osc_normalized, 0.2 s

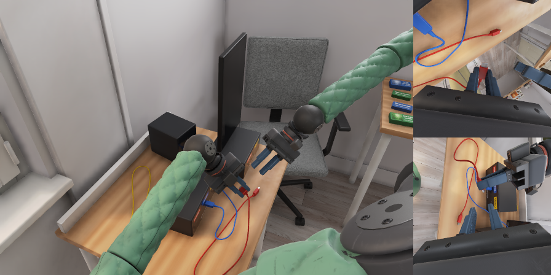R 541 -55 913, 20 70 -68, 52 52 68, 27. L 525 27 878, -37 -49 -79, -8 -83 55, 16. Base. Camera 90 499 1596, 62 -48 -63, -62 -79 -1

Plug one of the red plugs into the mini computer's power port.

[0.040, -0.038, 0.012, -0.098, 0.106, -0.167, 0.51, 0.029, 0.102, -0.014, 0.181, -0.015, 0.132, 1.00, 0.000, 0.000, 0.000]
